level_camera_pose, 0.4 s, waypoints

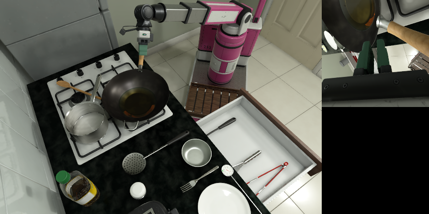R -119 704 814, -9 80 -60, -21 57 79, 10. Camera 1774, -3 82 57, 100 4 0
R470676453491580440479557579010

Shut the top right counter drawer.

R495686450473586457473536589010
